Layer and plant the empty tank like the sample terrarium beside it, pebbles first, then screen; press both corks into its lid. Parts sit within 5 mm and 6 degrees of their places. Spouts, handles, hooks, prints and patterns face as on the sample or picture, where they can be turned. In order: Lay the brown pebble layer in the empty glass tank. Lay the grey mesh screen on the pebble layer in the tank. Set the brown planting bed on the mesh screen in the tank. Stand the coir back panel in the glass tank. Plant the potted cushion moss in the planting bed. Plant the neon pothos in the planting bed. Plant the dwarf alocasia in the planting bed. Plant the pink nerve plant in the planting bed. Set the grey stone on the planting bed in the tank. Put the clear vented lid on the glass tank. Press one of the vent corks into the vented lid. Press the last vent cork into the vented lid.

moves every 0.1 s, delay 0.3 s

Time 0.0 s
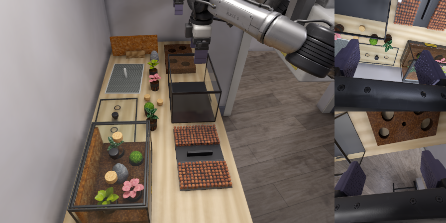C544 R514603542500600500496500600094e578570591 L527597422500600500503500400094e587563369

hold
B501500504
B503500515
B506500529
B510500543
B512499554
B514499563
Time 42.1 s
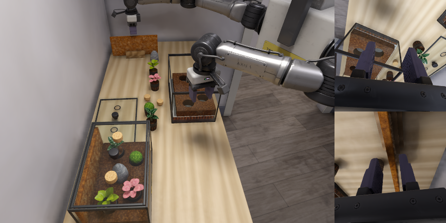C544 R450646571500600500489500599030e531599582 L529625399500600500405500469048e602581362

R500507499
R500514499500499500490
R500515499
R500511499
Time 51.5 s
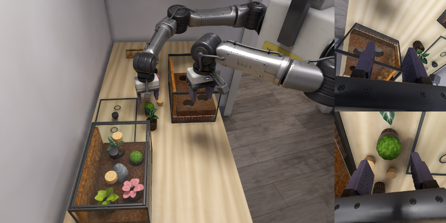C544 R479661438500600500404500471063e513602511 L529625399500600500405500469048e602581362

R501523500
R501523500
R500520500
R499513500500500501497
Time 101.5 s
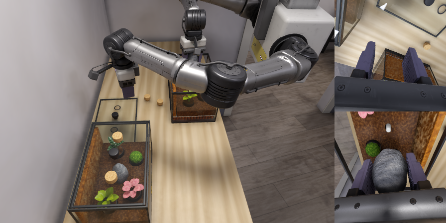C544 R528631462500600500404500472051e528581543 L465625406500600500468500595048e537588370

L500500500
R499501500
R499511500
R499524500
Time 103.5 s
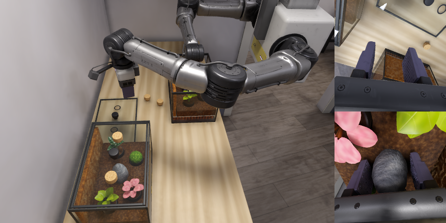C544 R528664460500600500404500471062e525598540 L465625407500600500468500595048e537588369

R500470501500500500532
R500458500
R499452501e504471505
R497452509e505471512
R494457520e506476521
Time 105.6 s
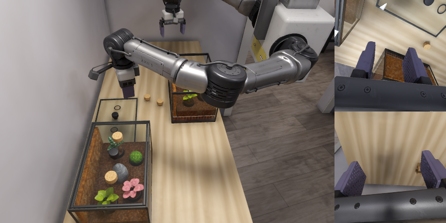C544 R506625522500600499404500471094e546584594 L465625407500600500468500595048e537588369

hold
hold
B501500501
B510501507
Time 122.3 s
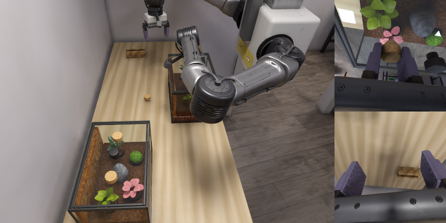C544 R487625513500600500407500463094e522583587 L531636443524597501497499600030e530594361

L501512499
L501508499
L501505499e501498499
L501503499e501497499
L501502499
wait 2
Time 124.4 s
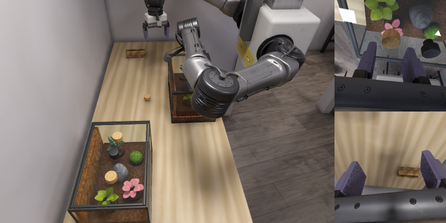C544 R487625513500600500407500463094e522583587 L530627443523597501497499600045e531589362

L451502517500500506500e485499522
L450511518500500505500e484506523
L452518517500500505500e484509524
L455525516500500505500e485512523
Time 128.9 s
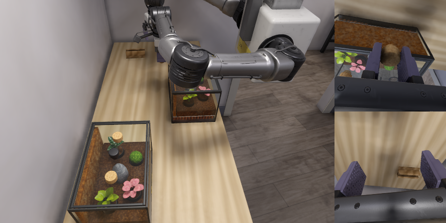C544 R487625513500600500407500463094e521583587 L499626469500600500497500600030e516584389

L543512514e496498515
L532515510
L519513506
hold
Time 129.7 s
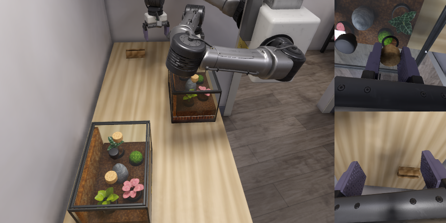C544 R487625513500600500407500463094e522583587 L528630478500600500497500600030e514583397

L499508500
L499509500
L500508500
L500508500
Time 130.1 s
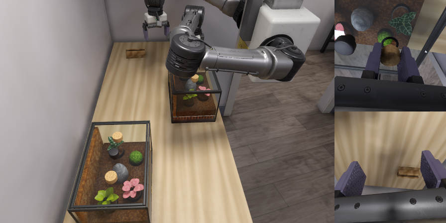C544 R487625513500600500407500463094e522583587 L528632478500600500497500600030e514584397

L500509500
L500510500
L501511500
L501513500
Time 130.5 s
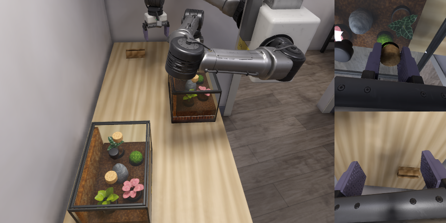C544 R487625513500600500407500463094e522583587 L527635478500600500497500600030e513585397

L501516500
L501517500
L501516500
L501515500
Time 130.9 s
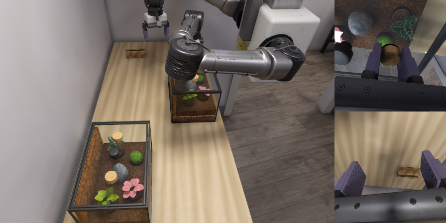C544 R487625513500600500407500463094e521583587 L527636478500600500497500600030e513586397

hold
L501512500
L501508500
L501505500
L501503500
L501502500
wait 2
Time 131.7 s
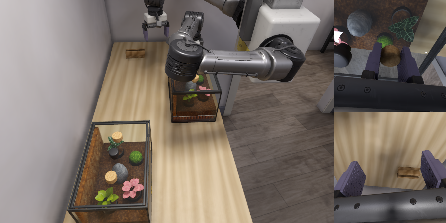C544 R487625513500600500407500463094e522583587 L527637478500600500497500600030e513587397

L501502500500499500514
hold
hold
hold
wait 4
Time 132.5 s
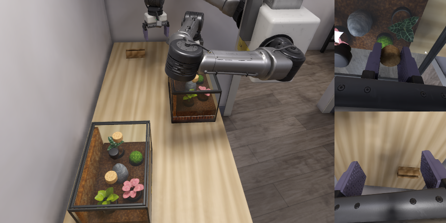C544 R487625513500600500407500463094e522583587 L527637478500600500497500600033e513587397

L500493500
L500480500
L499470499500500500540
L499468498500500500540e506479498
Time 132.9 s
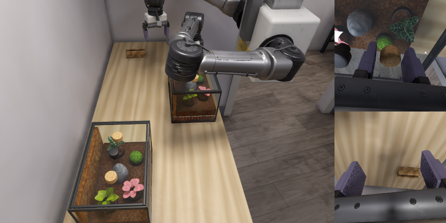C544 R487625513500600500407500463094e522583587 L528637478500600500496500600044e513587397

L499472491500500500540e508481490
L497479478500500500540
L495486465500500500540
L494492455499500499538
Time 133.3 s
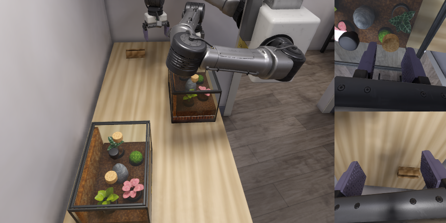C544 R487625513500600500407500463094e522583587 L528626477500600500496500600044e515581397

L494497451
L493500450500501500500e525509450
L493502450e529508452
L494503450
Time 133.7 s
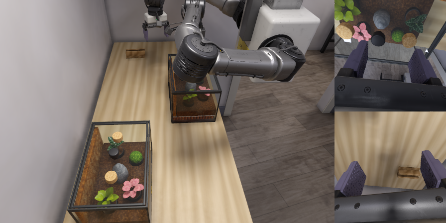C544 R487625513500600500407500463094e522583587 L526619463500600500496500600074e520579382

L494504450
L493504451
L493505451
L493506451
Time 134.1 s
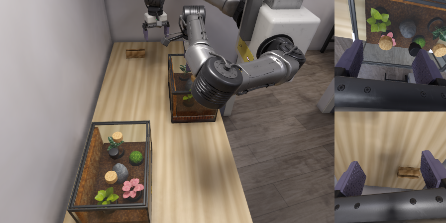C544 R487625513500600500407500463094e522583587 L523620441500600500497500600087e533583361

L493507451e539510471
L493507451
L494506457
L495505467
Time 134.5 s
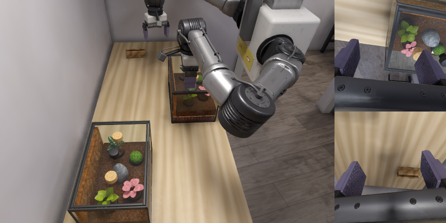C544 R487625513500600500407500463094e522583587 L520622419500600500497500600094e549591344

L497503480
L499501491
hold
hold
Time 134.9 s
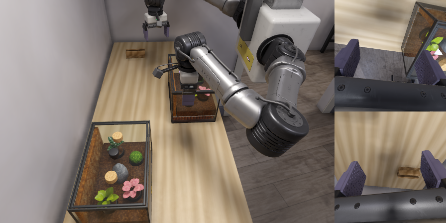C544 R487625513500600500407500463094e522583587 L517624401500600500497500600094e564595335

hold
hold
hold
hold
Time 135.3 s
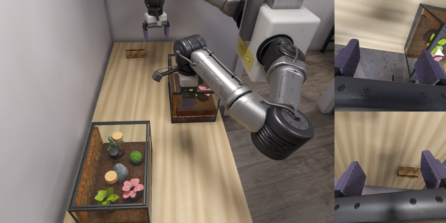C544 R487625513500600500407500463094e522583587 L517625398500600500497500600094e565595334

hold
hold
hold
hold
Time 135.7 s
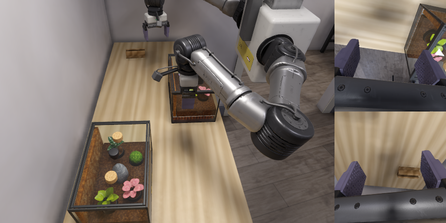C544 R487625513500600500407500463094e522583587 L517625398500600500497500600094e565595334

hold
hold
hold
hold
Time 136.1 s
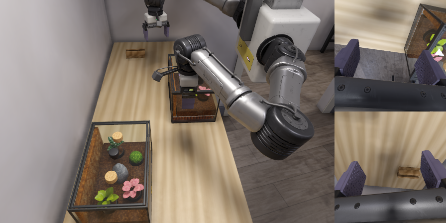C544 R487625513500600500407500463094e522583587 L517625398500600500497500600094e565595334

done
